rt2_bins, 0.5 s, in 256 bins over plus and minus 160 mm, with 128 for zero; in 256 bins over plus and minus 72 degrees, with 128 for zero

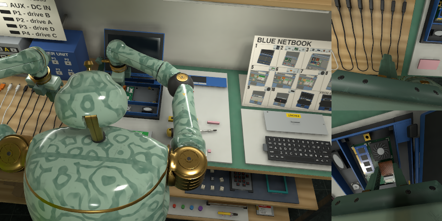R 568 43 874, 1 0 -100, 100 0 1, 31. L 405 269 968, 6 -1 -100, -17 -99 0, 0. Base. Camera -261 -186 1842, 60 2 -80, 8 -100 3

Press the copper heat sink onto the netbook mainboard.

0 128 128 125 128 128 128 255 128 128 128 128 128 128 255 128 128 128
